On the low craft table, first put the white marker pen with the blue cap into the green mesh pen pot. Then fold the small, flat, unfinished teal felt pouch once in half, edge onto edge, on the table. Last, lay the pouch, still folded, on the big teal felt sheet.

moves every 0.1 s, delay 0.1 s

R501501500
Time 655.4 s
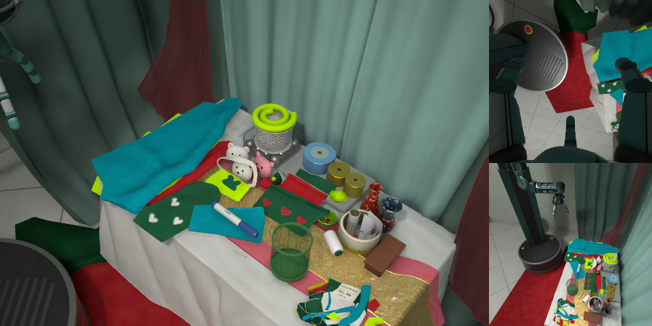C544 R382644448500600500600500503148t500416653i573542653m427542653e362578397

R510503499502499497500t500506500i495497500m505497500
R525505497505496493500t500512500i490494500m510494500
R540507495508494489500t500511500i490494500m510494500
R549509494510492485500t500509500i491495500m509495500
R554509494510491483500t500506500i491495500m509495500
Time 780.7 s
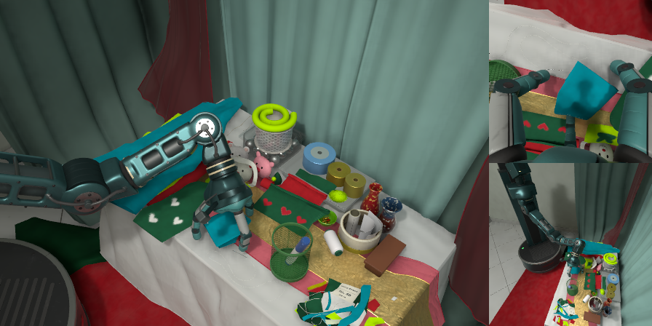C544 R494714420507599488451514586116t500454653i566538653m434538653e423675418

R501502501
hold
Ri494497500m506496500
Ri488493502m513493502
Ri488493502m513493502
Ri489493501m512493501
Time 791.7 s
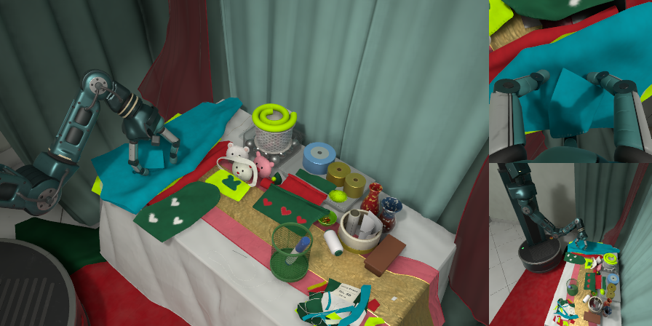C544 R445711475514599495401514501068t500454653i535520653m466520653e388694434

Ri516509499m484509499
Ri513508499m487507499
Ri511506499m490506500
Ri508505499m492504500
Ri507504500m493504500
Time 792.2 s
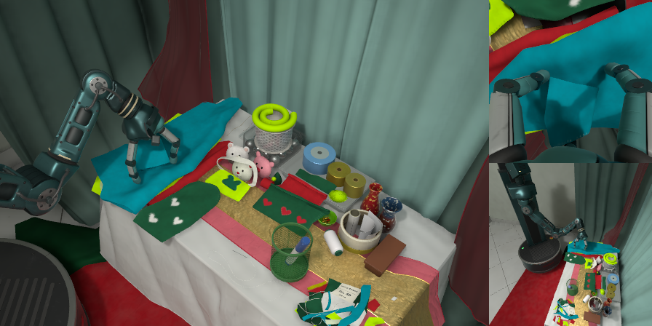C544 R445711475514599495401514501107t500454653i561535654m441534653e388694434

Ri506504500m493504500
Ri506504499m493504499
Ri507504499m493504499
Ri506504498m493504498
R501501501
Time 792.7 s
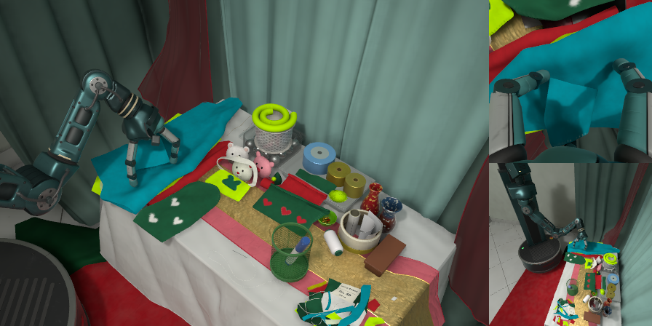C544 R445711475514599495401514501123t500454653i571541653m430540653e388694434

R501500504503500499500
R502498507505499498500t500501500
R501498510t500501499
R501499512502500499500t500502499
R501500513501500499500
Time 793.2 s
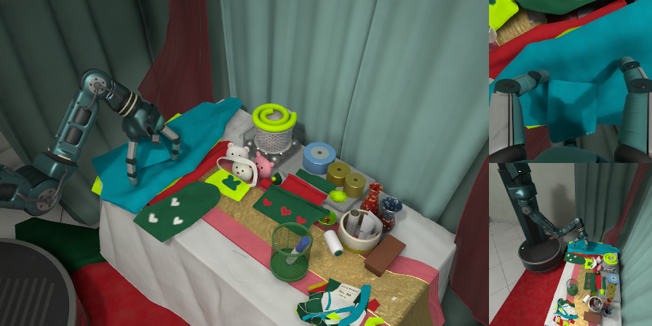C544 R445710477516599499401516501129t500454652i575543651m425543651e388694434

R501501511500500499500t500502499
R501501507500500499500t500501500
R501501503
hold
hold
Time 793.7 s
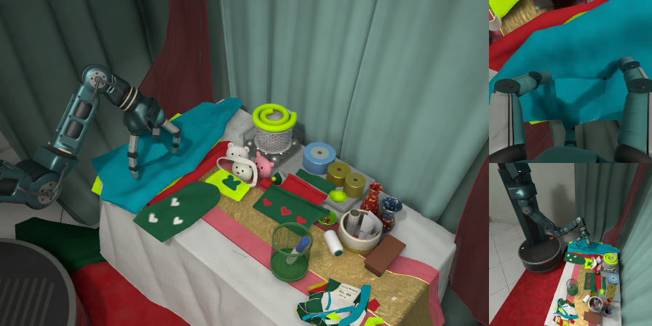C544 R446709482517598500402517501128t500456652i575543651m425543651e388692437

R499498504
R498495508
R497490510500499500500
R497487508500497500500
R498482505500495500500
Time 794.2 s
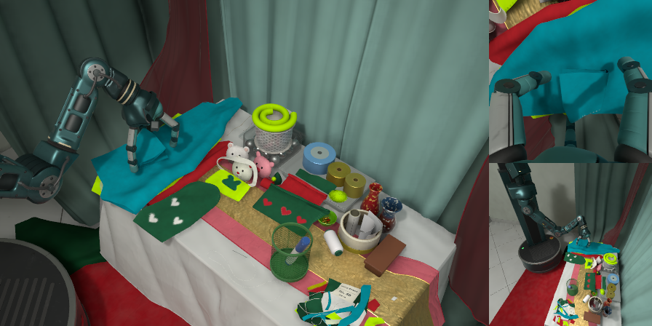C544 R445706485517598500402517500128t500456652i575543651m425543651e388690439

R499480503500494500500
R500479501500493500500
R501480499500492501500
R501488499500494501500
hold
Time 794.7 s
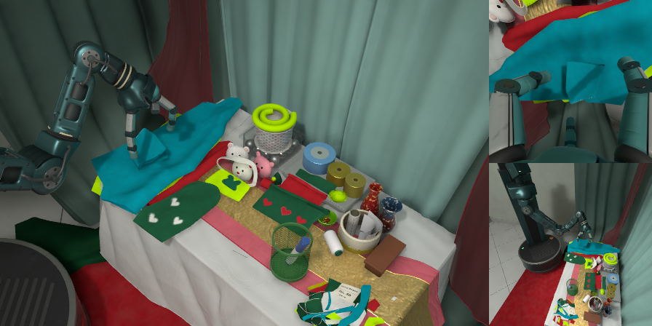C544 R444695486517599502402517488128t500456652i575543651m425543651e391687442

hold
R501501500t500498500i495497501m505497501
Rt500513500i488493504m512493504
Ri481489506m519489506
Ri481489505m519489505
Ri481489503m519489503
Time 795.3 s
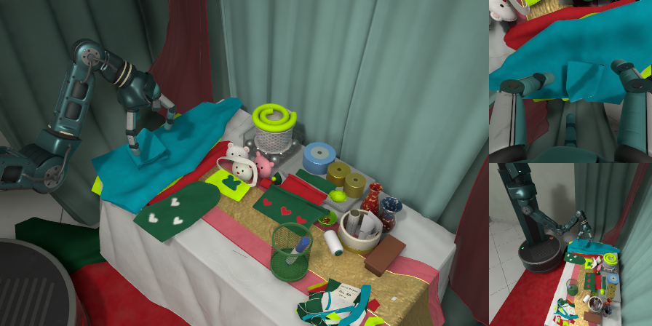C544 R444694486517599502402517487106t500466652i565537655m436537655e391686442

Ri481489501m519489501
Rt500499501i481489500m519489500
Rt500498500i481489498m519489498
Rt500498501i482489497m518490497
Rt500499500i486492496m513492496
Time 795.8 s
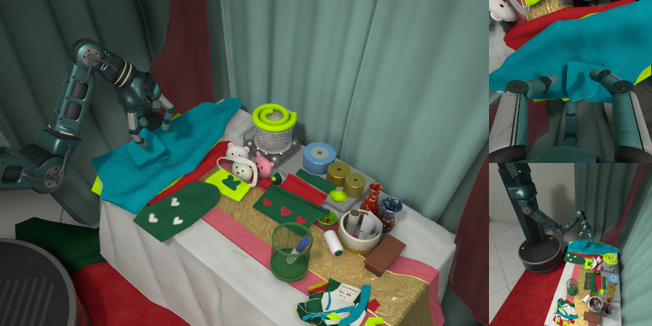C544 R444694486517599502402517487059t500468652i536521657m465520657e391686442

Ri490494496m509495496
hold
R500502500
R496506498499496503500
R492510496498492507500
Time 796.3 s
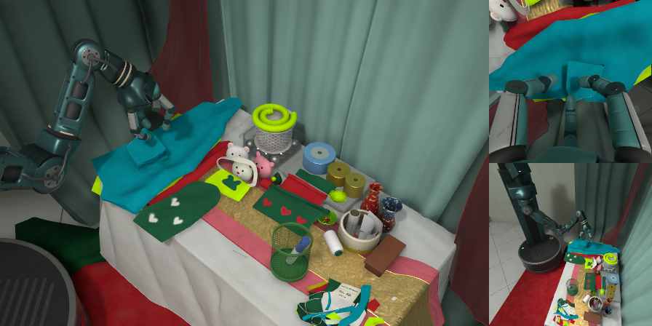C544 R444695486517599502402517487037t500467652i520512652m479512652e391686442

R489513494498489509500
R488514493497487511500
R489515494497487512500
R492516495496489513500
R498516498495492514500
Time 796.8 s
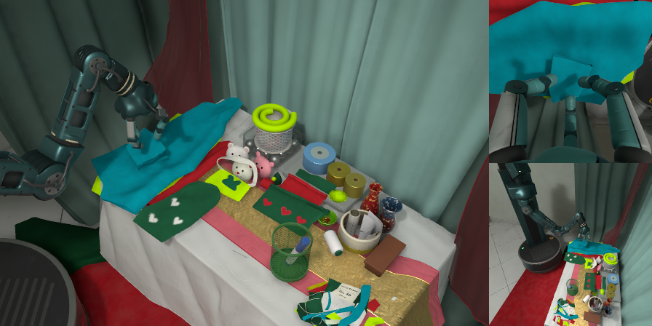C544 R438700483500600500405500468037t500467652i520512652m479512652e393688439

R503516501494494514500
R506515502495496512500
R505515502496498510500
R504514502498500507500
R503514501
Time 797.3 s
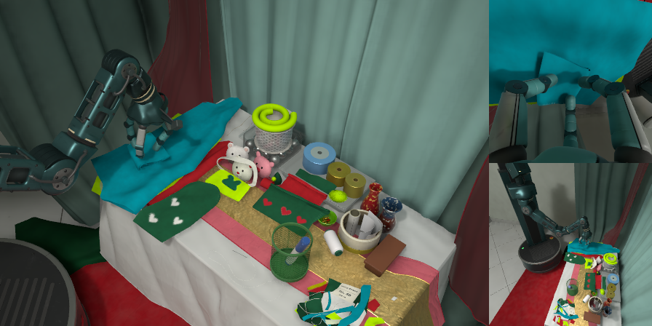C544 R438708483478597490412476460037t500467652i520512652m479512652e399683439

R502511500502500496500
R500508500505500490500
R498507499506500486500
R498508499507500485500
R498508499507500486500
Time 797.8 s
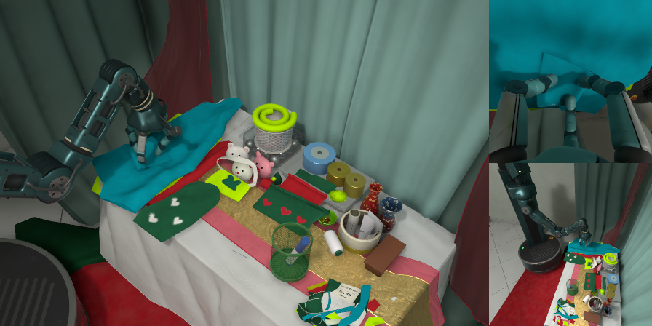C544 R438713483487599494410486459037t500468652i520512652m479512652e395689436

R498507499506500488500
R499505499503500492500
hold
hold
hold
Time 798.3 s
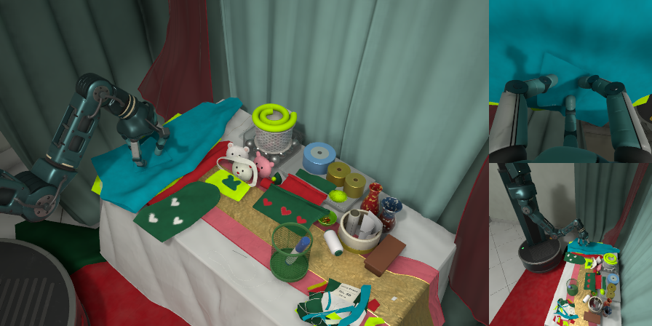C544 R438714483505600502409506459036t500468652i520511652m479512652e387696431

hold
R501502501497500506500
R502500501495500512500
R504498502493500516500
R504497502492500516500
R503497501492500516500
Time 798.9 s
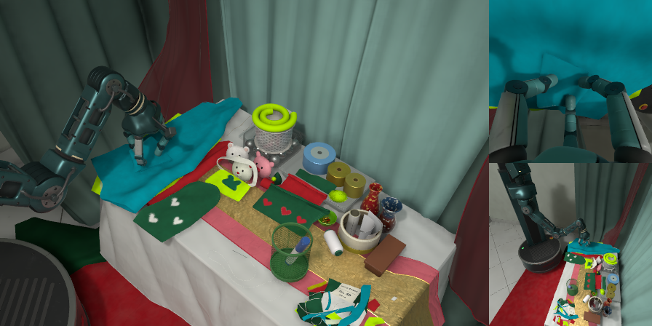C544 R438713483491600496409490459036t500468652i520511652m479512652e393691435

R503497501493500515500
R502494501
R501491500
R499488499502501496500
R498486499504502491500
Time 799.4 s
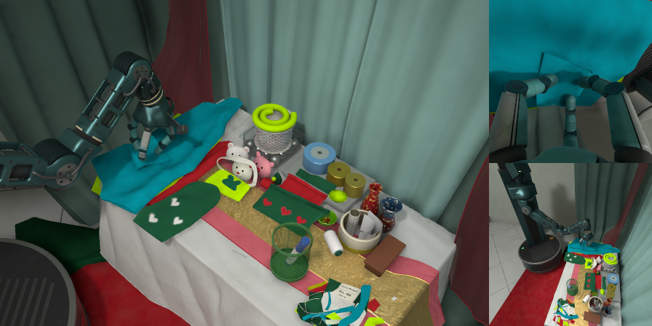C544 R438710483472595487413469461037t500467652i520512652m479512652e401681440

R496487499505503488500
R495487499506503485500
R494486498507504484500
R495486498507504484500
R495487498506504485500
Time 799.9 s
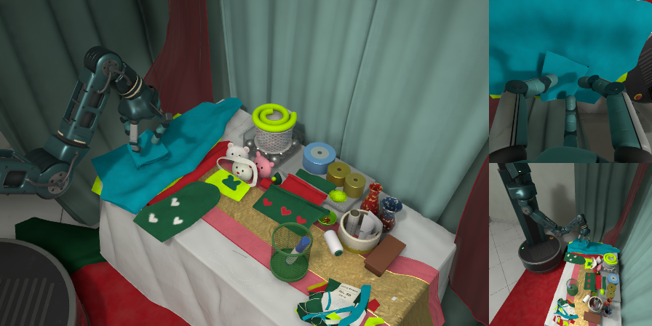C544 R437702483495600498407494464037t500467652i520512652m479512652e394687439

R495489498505504487500
hold
R500499500500501498500
hold
R501501500500500500500
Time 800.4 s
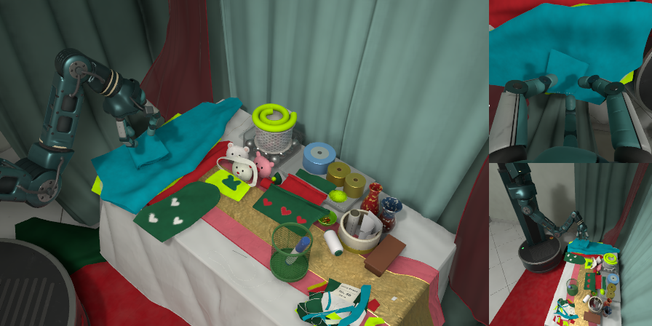C544 R435697482513599505406514469037t500467652i520512652m479512652e388692438

hold
R500500500t500485500i517510501m484509501
R499490500501501497500t500480500i526515500m475514500
R499477500502503493500t500477500i528516500m473516500
R498468500503504491500t500481500i522513499m478513499
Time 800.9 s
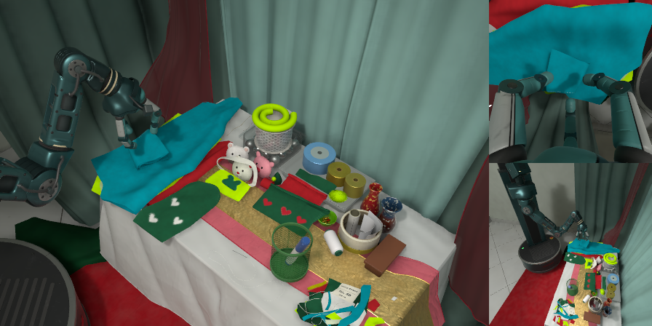C544 R435695482515599505406516469063t500455652i532519653m467519653e388691438

R497464500503504490500
R497466500503504490500
R498472500502504492500
R500485500
R501495500500501499500
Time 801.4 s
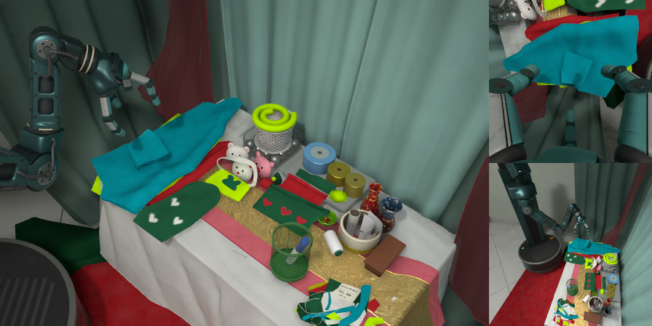C544 R434677482532594508408533477109t500437653i554531652m446531652e386687445

hold
hold
hold
hold
hold
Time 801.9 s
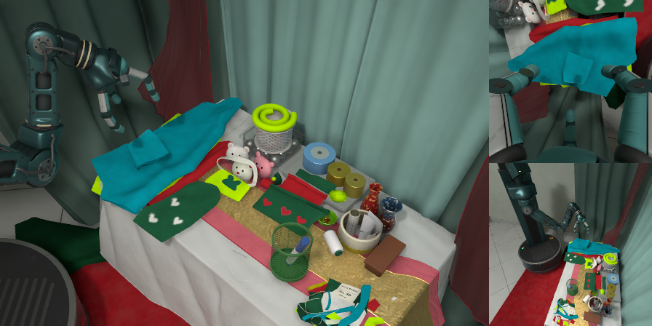C544 R434675482533594508408534478109t500437653i554531652m446531652e386686446

hold
hold
hold
hold
hold
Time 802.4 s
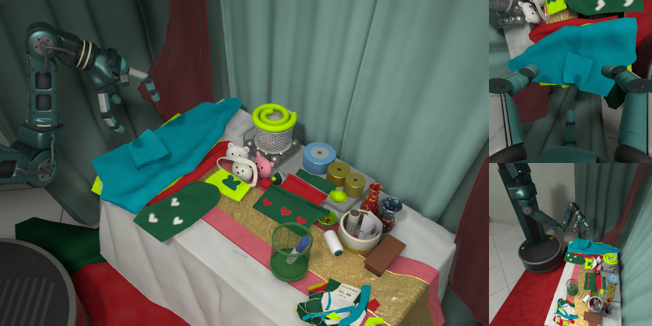C544 R434675482533594508408534478109t500437653i554531652m446531652e386686446

done
